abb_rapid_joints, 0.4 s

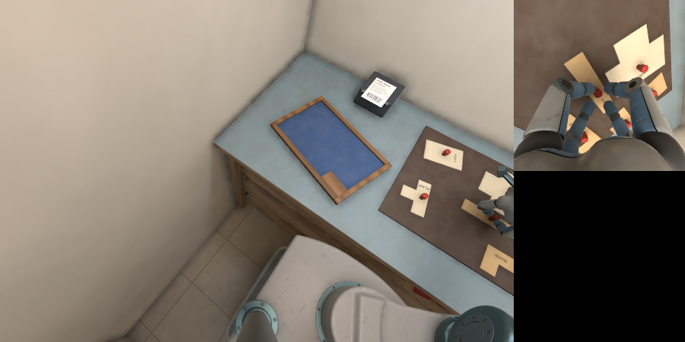R joints 67 -62 25 118 10 19 68, 540 -241 57, 28 -19 -94, 19 -95 25, 30, tips 0 -24 158, 24 0 157, 0 24 157, -24 0 158. Torso joints 576. Base. Camera -10 199 727, 35 25 -90, 58 -81 0
MoveAbsJ [66.8,-62.3,25.1,118.3,10.0,18.7,67.9], vmax, fine, tool0;
g_MoveTo 29.7;
Set_thumb [0.0,-24.3,157.7];
Set_index [24.4,0.0,157.5];
Set_middle [0.0,24.4,157.5];
Set_ring [-24.4,0.0,157.5];
Set_torso [576.1];
Set_base [0.0,0.0,0.0];

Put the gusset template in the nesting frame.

MoveAbsJ [66.8,-61.9,26.9,118.3,9.8,16.8,67.8], vmax, fine, tool0;
g_MoveTo 30.2;
Set_thumb [0.0,-24.5,157.8];
Set_index [24.5,0.0,157.7];
Set_middle [0.0,24.5,157.7];
Set_ring [-24.5,0.0,157.7];
Set_base [0.1,0.0,0.0];
